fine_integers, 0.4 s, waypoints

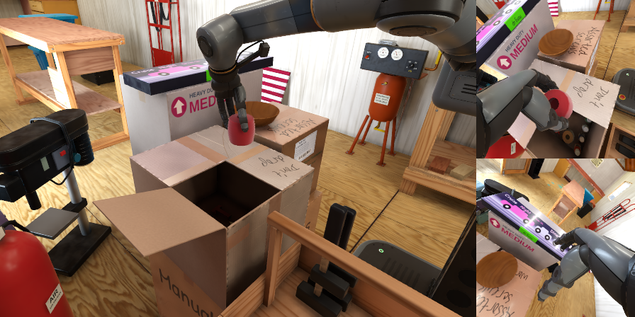R 602 72 1164, 0 0 -100, 100 0 0, 96, tips 17 -13 122, 29 106 124, 6 107 125, -18 107 121. L 459 436 899, -36 -1 -93, -75 60 28, 63, tips 17 -8 124, 27 -87 125, 6 -89 125, -16 -82 121. Camera 0 955 1200, 58 -64 -50, -73 -68 2
60199,7244,116404,22218,22205,-6,9600,1682,-1268,12194,2905,10594,12350,560,10698,12462,-1797,10677,12109,45902,43579,89889,12576,-24992,-2229,6347,1672,-804,12386,2722,-8708,12517,560,-8894,12478,-1574,-8222,12146

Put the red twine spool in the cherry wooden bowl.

60232,7270,116388,22220,22210,-2,9600,1682,-1267,12195,2905,10593,12351,560,10697,12462,-1797,10676,12109,53751,31075,90162,12403,-25082,-2421,4848,1782,-2322,12291,2630,-7793,12508,560,-8094,12421,-1599,-8202,12145
